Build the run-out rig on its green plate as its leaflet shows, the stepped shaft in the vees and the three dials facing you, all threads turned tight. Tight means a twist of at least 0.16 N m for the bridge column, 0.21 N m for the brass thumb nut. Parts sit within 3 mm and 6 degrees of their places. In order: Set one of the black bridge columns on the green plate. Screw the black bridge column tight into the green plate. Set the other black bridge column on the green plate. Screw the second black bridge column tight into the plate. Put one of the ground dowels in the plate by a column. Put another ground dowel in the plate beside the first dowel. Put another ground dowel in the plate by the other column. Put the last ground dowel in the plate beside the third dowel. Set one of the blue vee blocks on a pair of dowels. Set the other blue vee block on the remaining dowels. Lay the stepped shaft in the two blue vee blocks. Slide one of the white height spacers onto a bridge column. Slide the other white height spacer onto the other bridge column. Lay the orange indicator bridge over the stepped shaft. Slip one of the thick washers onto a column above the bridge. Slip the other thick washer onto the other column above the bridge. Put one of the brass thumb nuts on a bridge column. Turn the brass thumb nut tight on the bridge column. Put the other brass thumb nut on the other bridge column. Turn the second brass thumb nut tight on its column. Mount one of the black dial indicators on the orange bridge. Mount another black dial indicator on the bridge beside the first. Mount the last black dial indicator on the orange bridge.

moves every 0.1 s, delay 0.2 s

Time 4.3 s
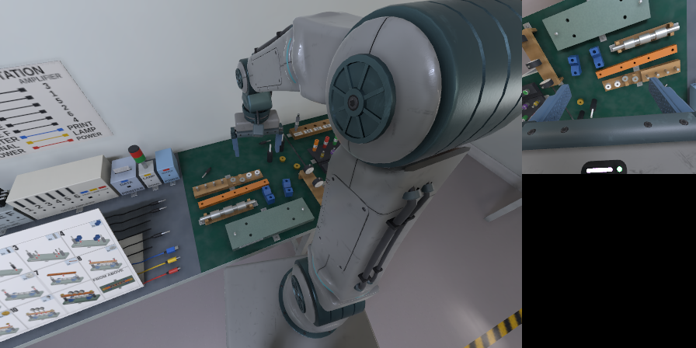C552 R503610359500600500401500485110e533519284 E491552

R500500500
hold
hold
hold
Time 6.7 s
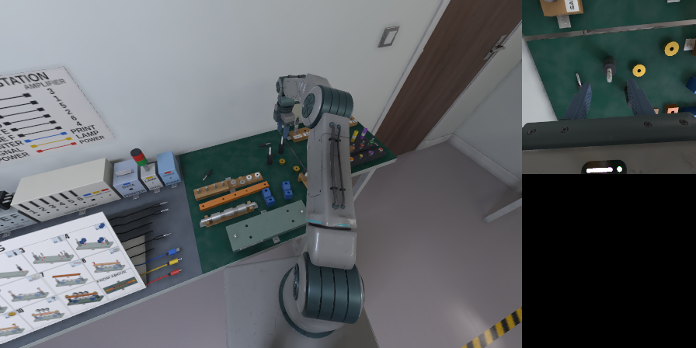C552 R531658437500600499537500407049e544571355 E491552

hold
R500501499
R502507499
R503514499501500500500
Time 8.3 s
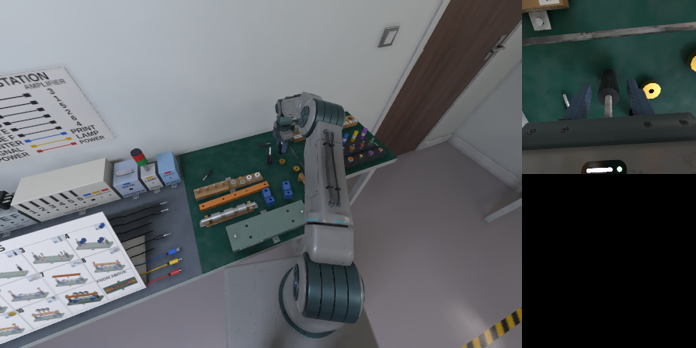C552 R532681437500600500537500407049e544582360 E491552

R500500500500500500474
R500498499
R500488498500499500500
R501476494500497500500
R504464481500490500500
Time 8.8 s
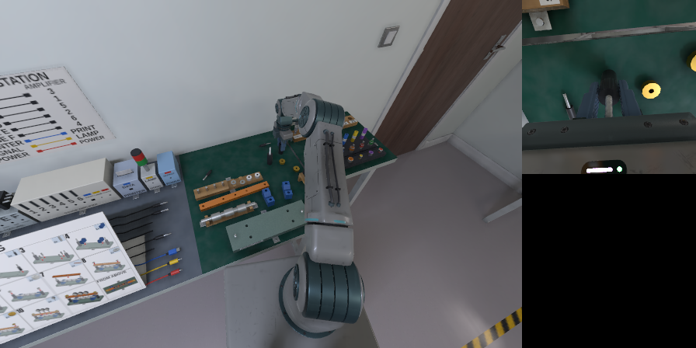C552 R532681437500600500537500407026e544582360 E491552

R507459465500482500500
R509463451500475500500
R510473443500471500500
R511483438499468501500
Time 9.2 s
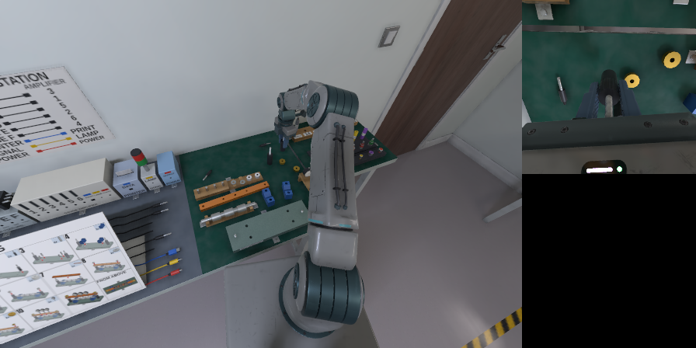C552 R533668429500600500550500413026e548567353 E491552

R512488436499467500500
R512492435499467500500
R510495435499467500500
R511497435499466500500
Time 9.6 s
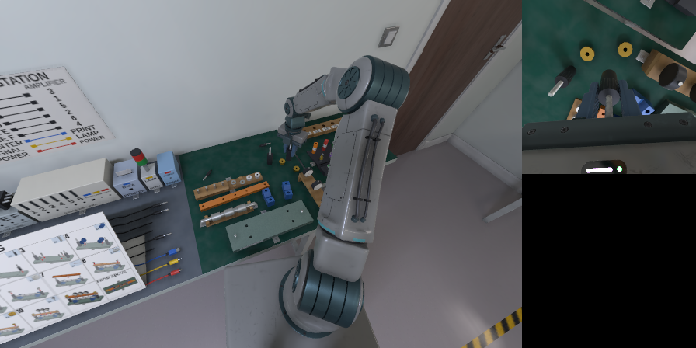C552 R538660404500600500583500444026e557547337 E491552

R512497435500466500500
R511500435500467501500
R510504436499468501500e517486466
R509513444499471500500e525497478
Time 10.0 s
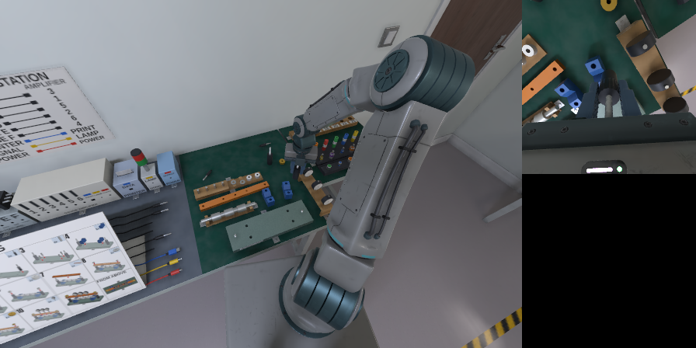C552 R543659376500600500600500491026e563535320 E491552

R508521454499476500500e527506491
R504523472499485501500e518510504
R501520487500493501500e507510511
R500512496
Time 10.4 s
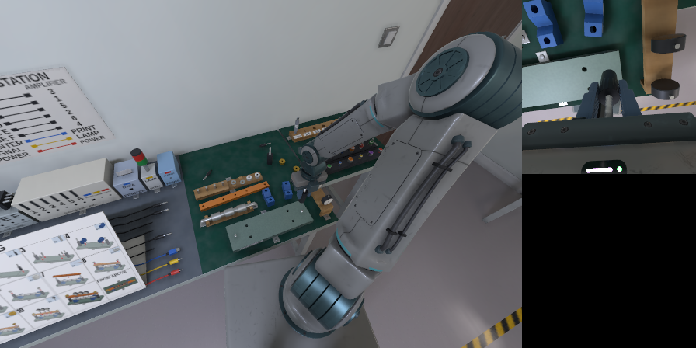C552 R547664352500600500594500533026e572533310 E491552

hold
hold
hold
hold
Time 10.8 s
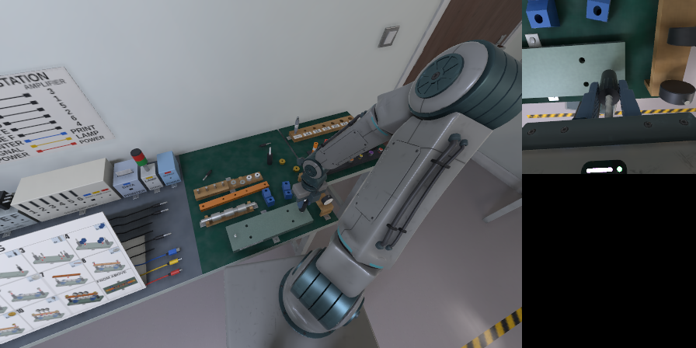C552 R547670349499600500592501539026e574535313 E491552

R501501501500500499500
R502503501
R502505502500500499500
R502505501
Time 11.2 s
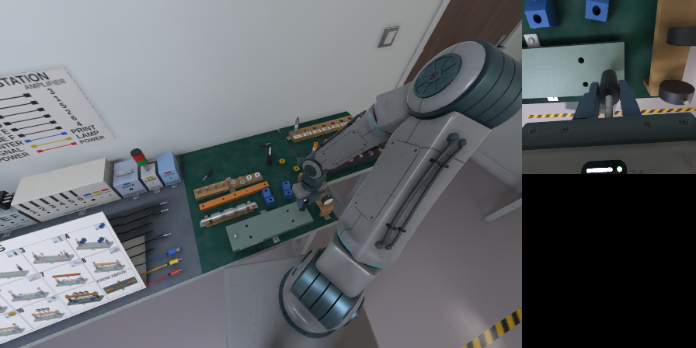C552 R548670349500600500592500539026e573535314 E491552

R500505500
R500505500
R500505500
R500504500
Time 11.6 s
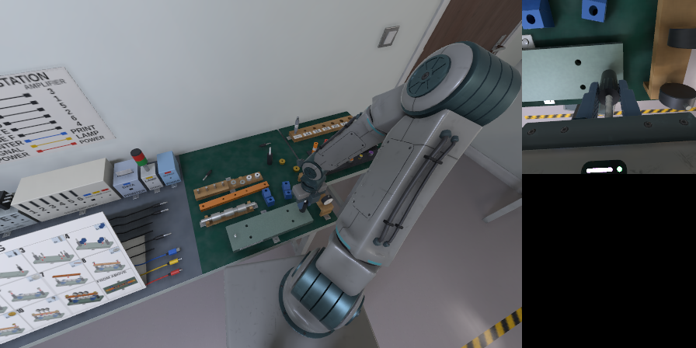C552 R548673350501600500592499539026e573537316 E491552

R500503500
hold
R499500500
hold
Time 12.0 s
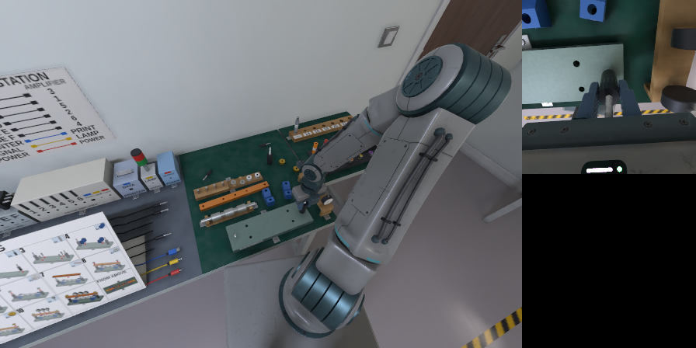C552 R548675350501600500592499539026e572538319 E491552

hold
R499500500500524500500
R500500500500548500500
R500500500500557500500
R500500501500558500500
R500500501500558500500
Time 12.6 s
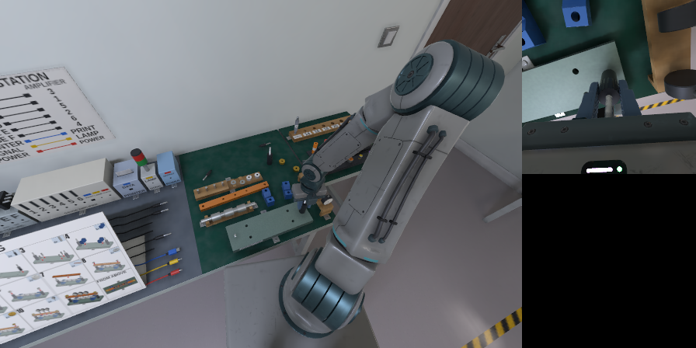C552 R548675350501600500599499516026e568536319 E491552

R500500501500558500500
R500500501500558500500
R501500501500558500500
R501500501500558500500
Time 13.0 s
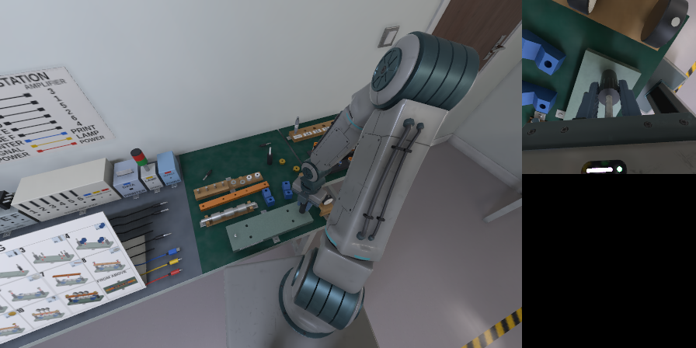C552 R548675350501600500576499435026e559534320 E491552

R501500501500558500500
R501500500500558500500
R501500500500558500500
R501500500500558500500
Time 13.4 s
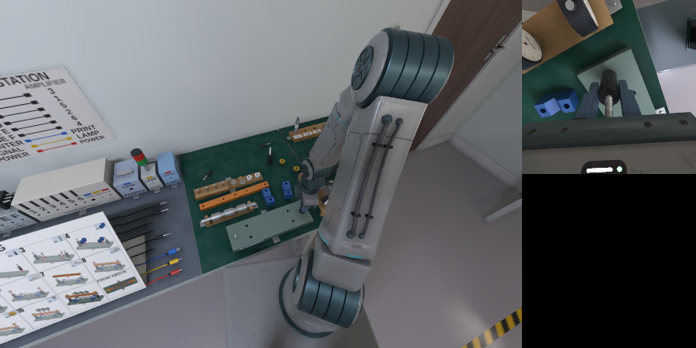C552 R548675350500600500500500400026e552533321 E491552

R501500500500558500500
R501500500500558500500
R501500500500558500500
R501500500500558500500
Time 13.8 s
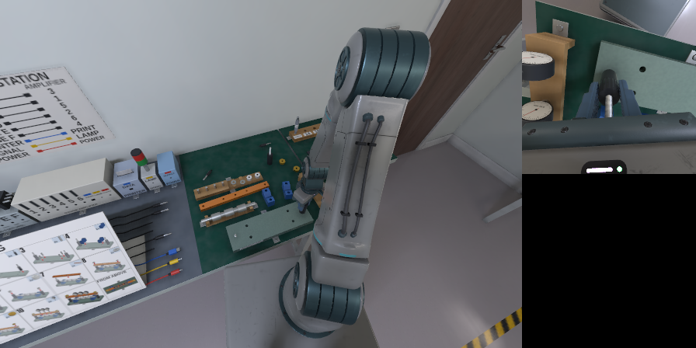C552 R547675350500600500418500443026e545533322 E491552

R501500500500557500500
R501500499500557500500
R501500499500558500500
R501500499500558500500
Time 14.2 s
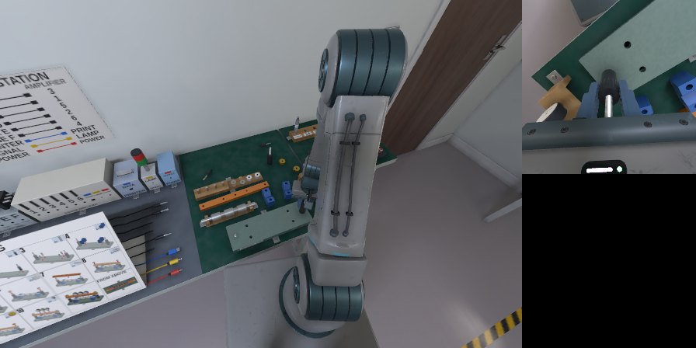C552 R547675350500600500403500526026e539533323 E491552

R501500499500558500500
R501500499500558500500
R501500499500558499500
R501500500500557499500
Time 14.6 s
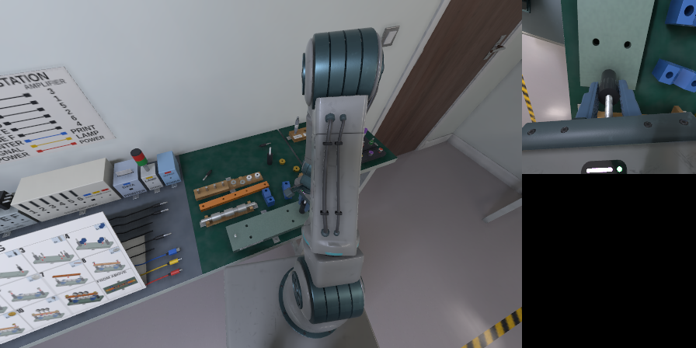C552 R547675350499600500457500590026e532534323 E491552

R501500500500558500500
R501500500500558500500
R501500500500558499500
R501500500500558499500
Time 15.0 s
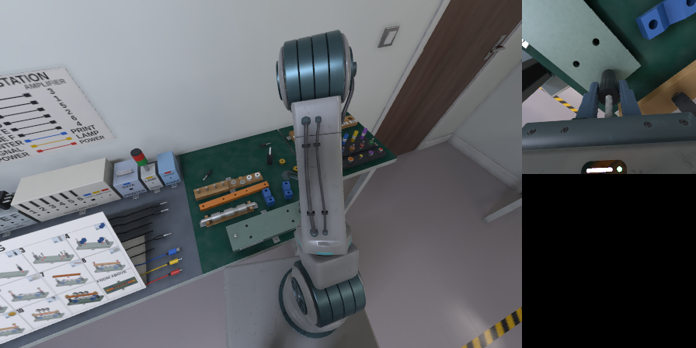C552 R547675350499600500530501595026e524535325 E491552

R501500500500557499500
R501500500500557499500
R502500500500558499500
R502500500500558499500
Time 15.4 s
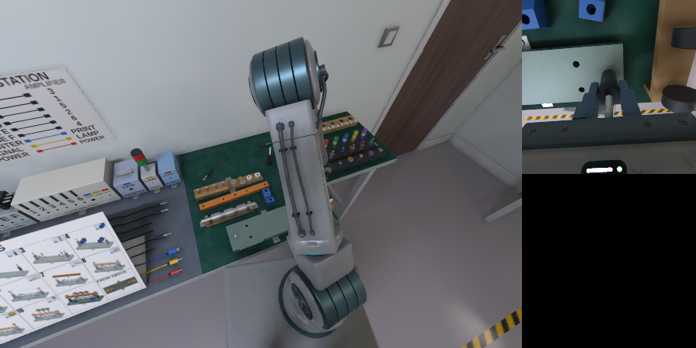C552 R547675350498600500596502529026e514539325 E491552

R502500500500558499500
R502500500500558499500
R502500500500554499500
R502500500500534499500
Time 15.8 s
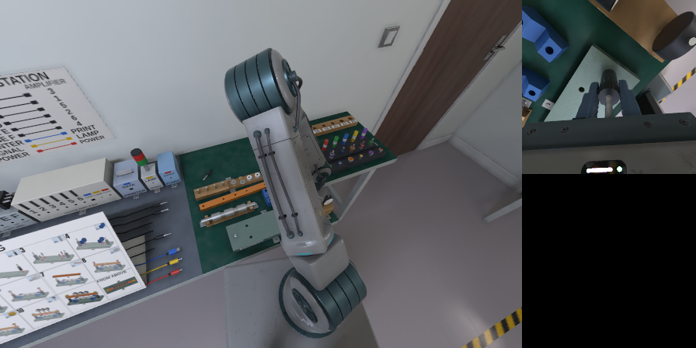C552 R546675350498600500584502446026e505543326 E491552

R502500500500512499500
hold
hold
R500499500500500500500
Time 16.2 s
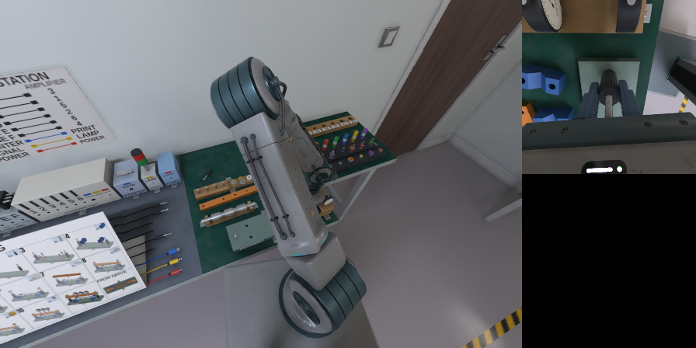C552 R546675350498600500546501411026e500546327 E491552

hold
hold
hold
R500499500500500500500
hold
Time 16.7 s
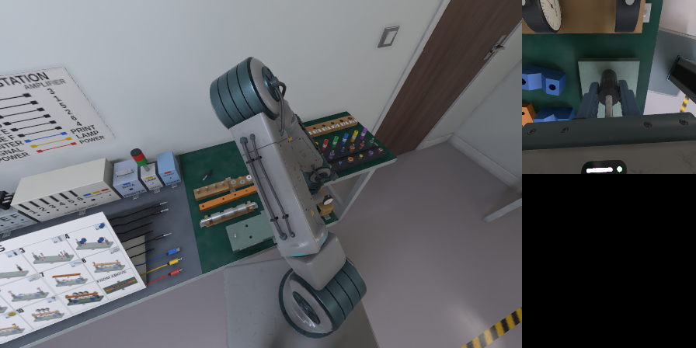C552 R546675350498600501545501411026e500546326 E491552

hold
hold
R500500500500500500510
R500500500500500500508
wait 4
R501500500500493500500
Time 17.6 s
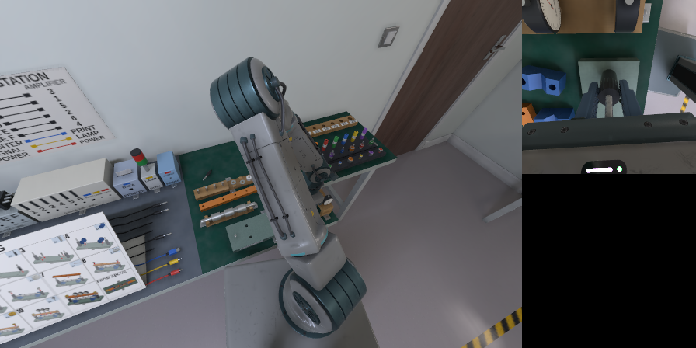C552 R546675350498600501545501411035e500546326 E491552

R502500500500471499500
R502501500500450499500
R501501499499441500500
R501500500499440500500
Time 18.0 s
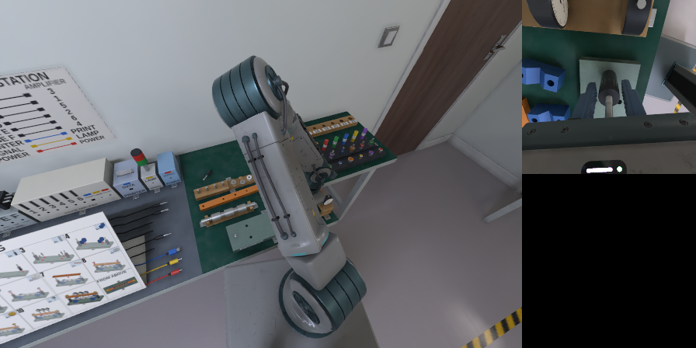C552 R547675350499600501560501420034e502545326 E491552

R500499500500440500500e520490498
R500500500500440501500
R500500500500439501500
R500500500500439500500
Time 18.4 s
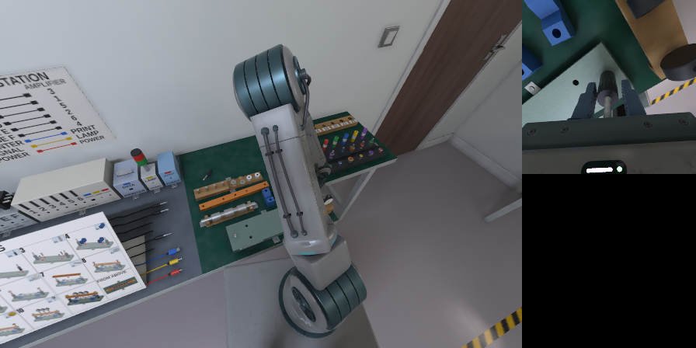C552 R547676350499600500599501485034e510540326 E491552

R500499500500440500500
R500500500499440500500
R500500500499440500500
R500500500500440500500
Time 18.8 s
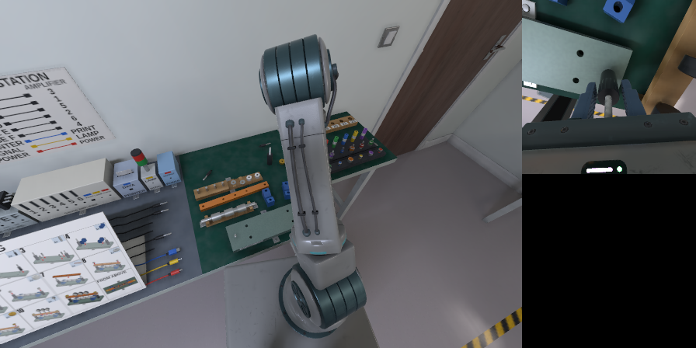C552 R547676350499600500565500576034e520537325 E491552

R500500500500440500500
R500500500500440500500
R500500501500440500500
R500500500499440500500
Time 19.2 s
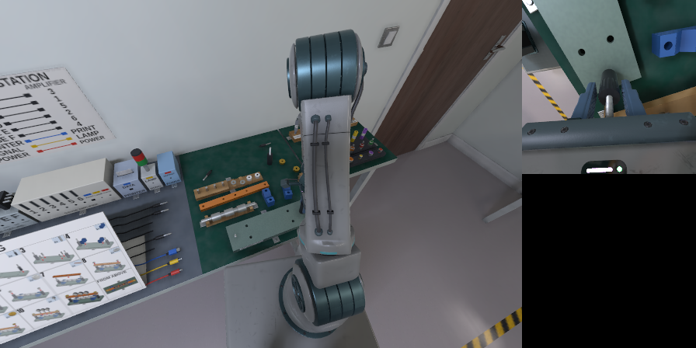C552 R547676350500600500493500600034e529535325 E491552

R500500500499440500500
R499500500500440500500
R500499500500440500500
R500499500499440500500
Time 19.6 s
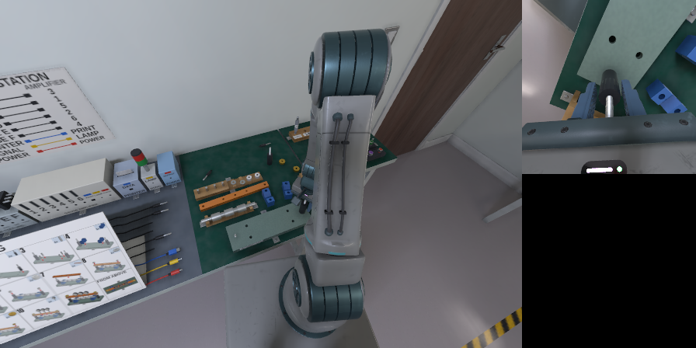C552 R547676350500600500412500547034e537534324 E491552

R500500500499440500500
R500501500500440500500
R500500500500440500500
R499500500500440500500
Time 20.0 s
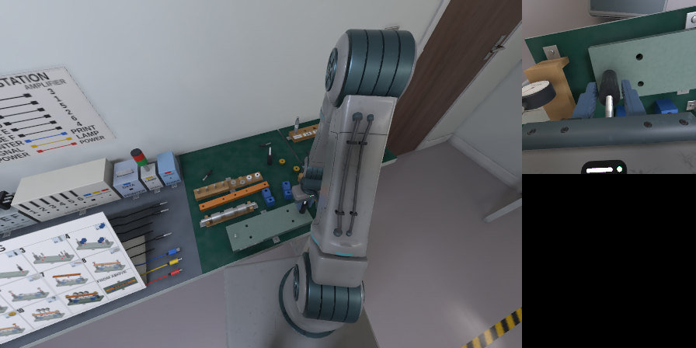C552 R547676350500600500404500470034e544533323 E491552

R499500500500441500500e513501498
R500500499500441500500
R500500499500440500500
R500500500500445500466
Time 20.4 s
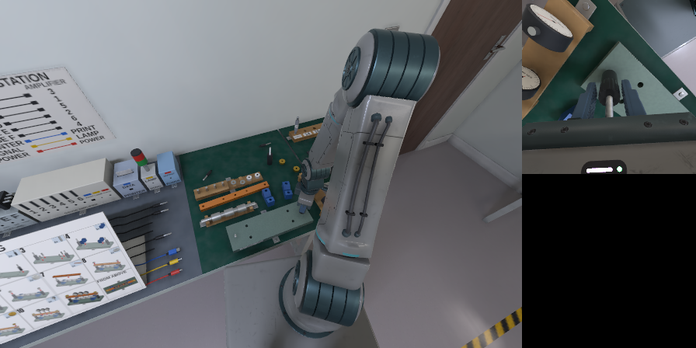C552 R548676350500600500474500403034e550533322 E491552

R500500500500467500500
hold
hold
R500500500500506500500
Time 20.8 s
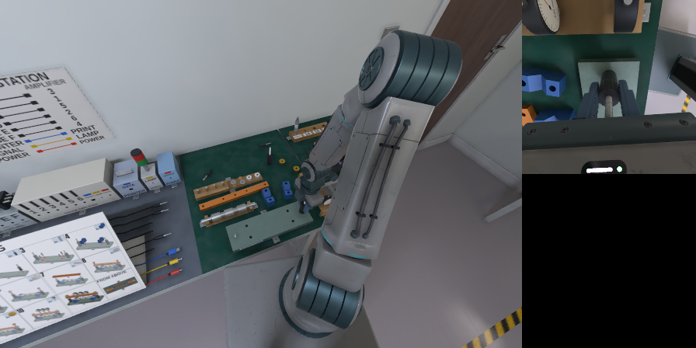C552 R548676350501600500545500411026e556534321 E491552

R500500500500528500500
R500500500500549500500
R500500500500559500500
R500500500500560500500
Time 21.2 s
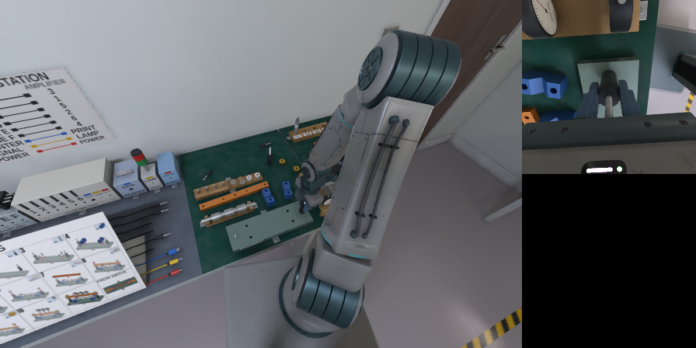C552 R548676350501600500530500405026e555534322 E491552

R501500500500560500500
R501500500500560500500
R501500500500560500500
R501500500500560500500
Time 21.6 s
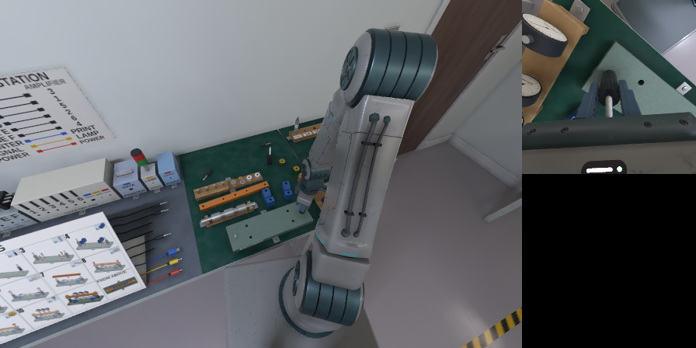C552 R548676350500600500446500416026e548533322 E491552

R501500500500560500500
R501500500500560500500
R501500500500560500500
R501500500500560500500
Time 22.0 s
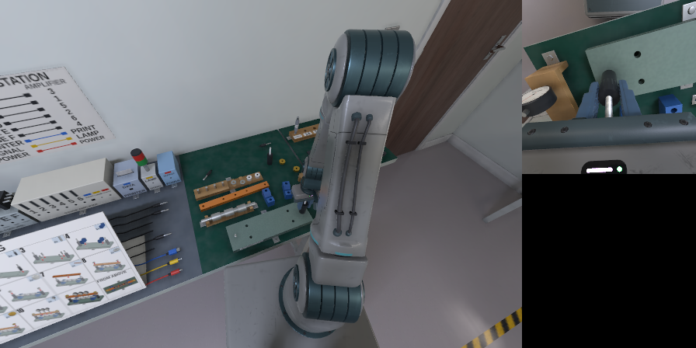C552 R547676350500600500400500490026e542533323 E491552

R501500500500560500500
R501500500500560499500e478503502
R501500500500560499500
R501500500500560499500
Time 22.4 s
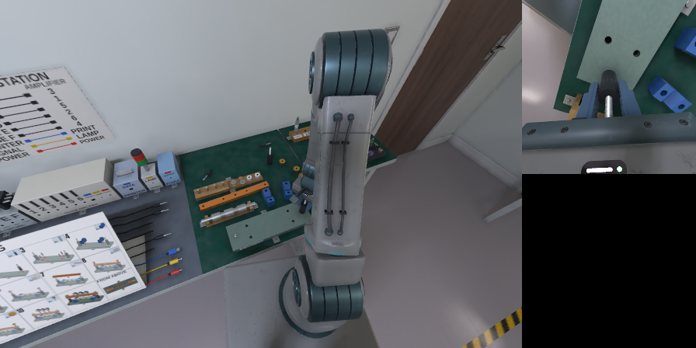C552 R547676350499600500430500572026e535534324 E491552

R501500500500560499500
R501500500500560499500
R501500500500560499500
R501500500500560499500
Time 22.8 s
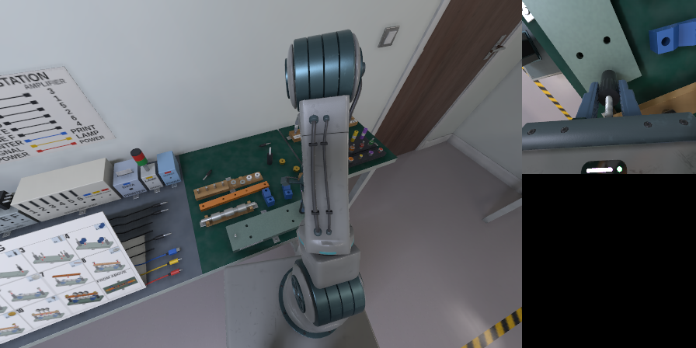C552 R547676350499600500513500599026e527535325 E491552

R501500500500560499500
R501500500500560499500
R501500500500560499500
R501500500500560499500
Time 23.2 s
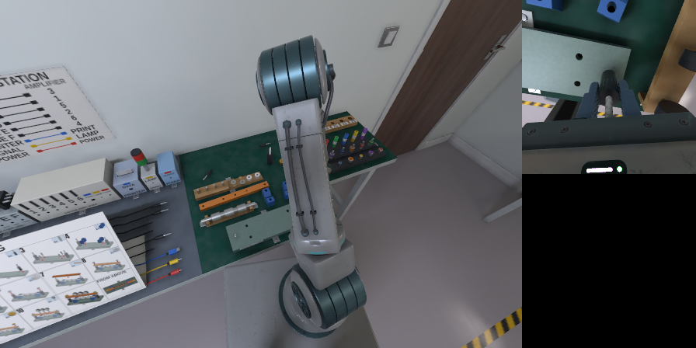C552 R547676350498600500579501561026e517538326 E491552

R502500500500560499500
R502500500500560499500
R502500500500560499500
R502500500500555499500
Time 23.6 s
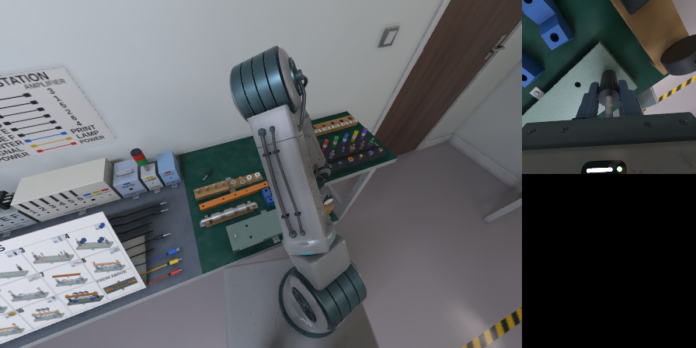C552 R546676350498600500594502466026e507542327 E491552

R502500500500533499500
R502499500500511499500
hold
hold
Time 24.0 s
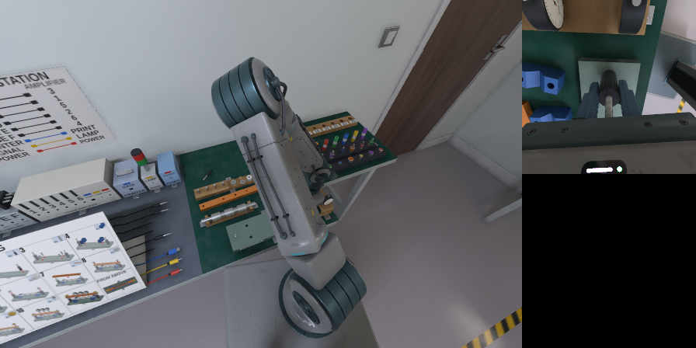C552 R547676350498600501547501412026e500546327 E491552

R500500500500500500500
hold
hold
hold
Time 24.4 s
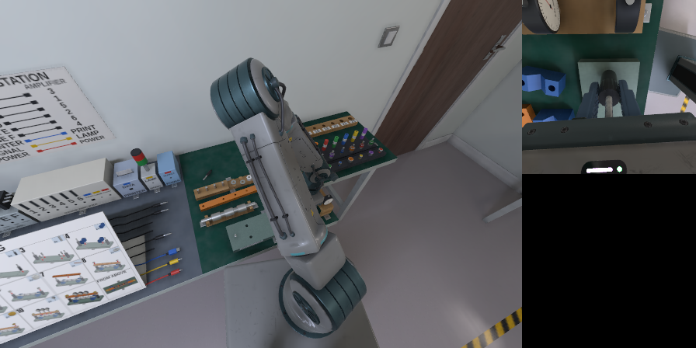C552 R546676350498600501545501411026e500546327 E491552

R500500500500500500500
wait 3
R500500500500500500510
R500500500500500500508
hold
hold
R500500500500499500500
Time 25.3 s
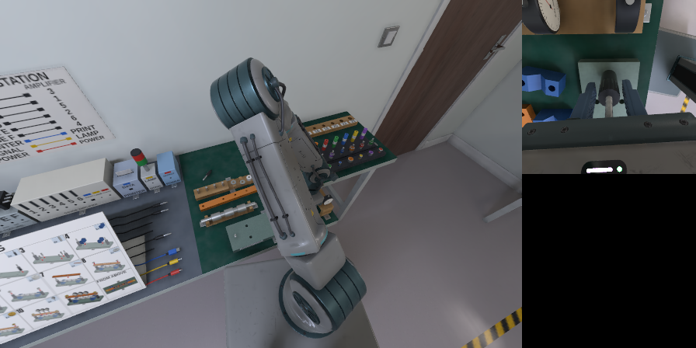C552 R546676350498600501545501411034e500546327 E491552

R501500500500481500500
R502499500500457500500
R502499500500443500500
R501500500500440500500
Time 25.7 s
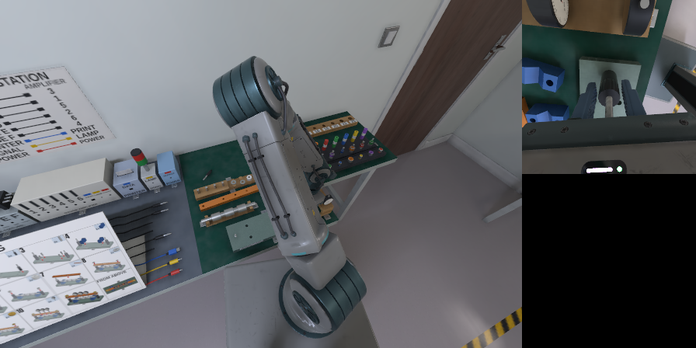C552 R547676350498600501561501421034e501546327 E491552

R500500500500439500500
R500500500500439500500
R500500500500440500500e518492498
R500500500500440500500
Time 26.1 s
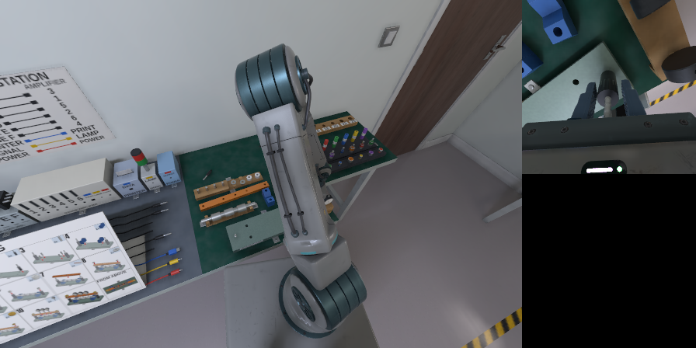C552 R547676350499600500600501498034e510541326 E491552

R500500500500440500500
R501500499500440500500
R500499500499439500500
R499500500499439500500
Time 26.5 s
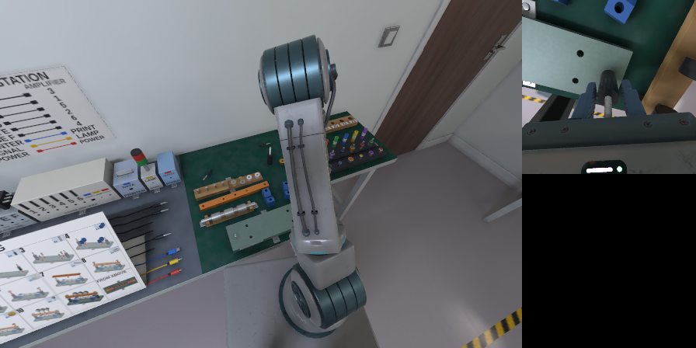C552 R547676350499600500564500577034e519537326 E491552

R500500500500440500500
R501500500500440500500
R500500500500440500500
R499500500500440500500
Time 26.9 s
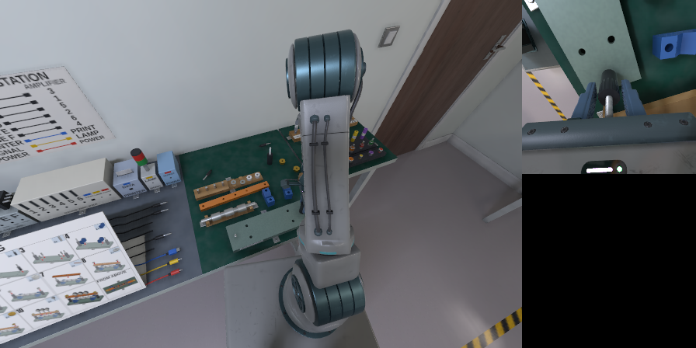C552 R547676350500600500479500598034e528535325 E491552

R500500500499440500500
R500500500499440500500
R499500500500440500500
R500500500500441500500
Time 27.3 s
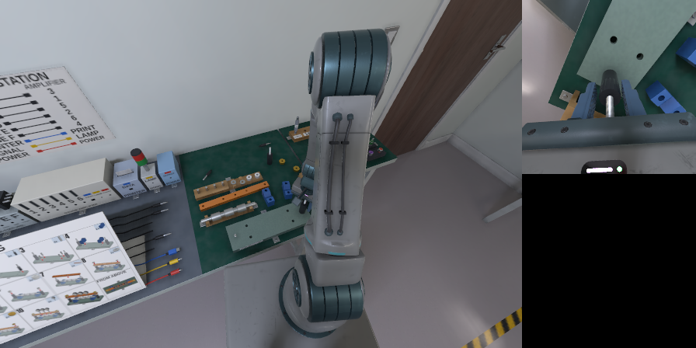C552 R547676350500600500416500554034e536534324 E491552

R500499500500441500500
R500500500499440500500
R500500500499440500500
R500500500500440500500
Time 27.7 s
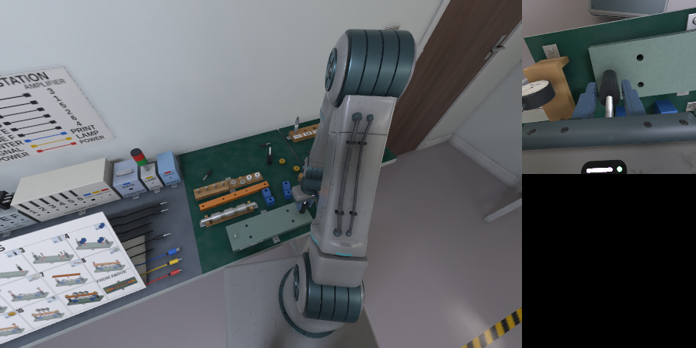C552 R547676350500600500405500469034e543533323 E491552

R500500500500440500500
R499500500500440500500
R499500500500440500500e513501499
R500500500500441500466
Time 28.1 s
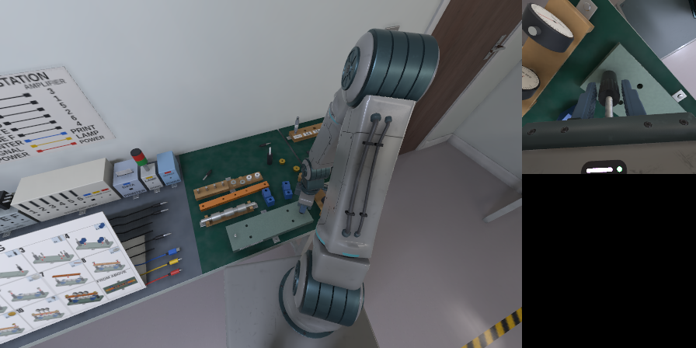C552 R548676350501600500476500403034e549533322 E491552

R500500499500458500500
R500500500500482500500
hold
hold
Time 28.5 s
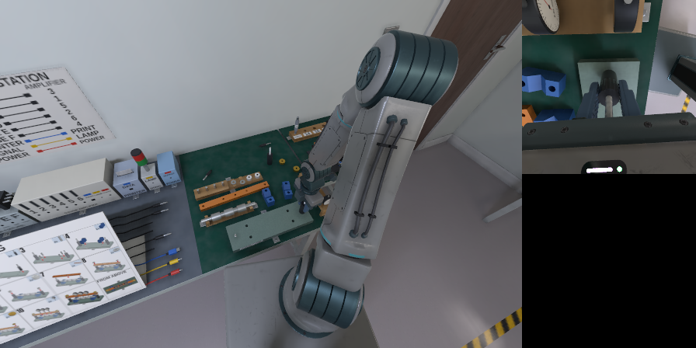C552 R548676350501600500543500410026e555534322 E491552

R500500500500518500500
R500500501500543500500
R501500501500557500500
R501500500500560500500
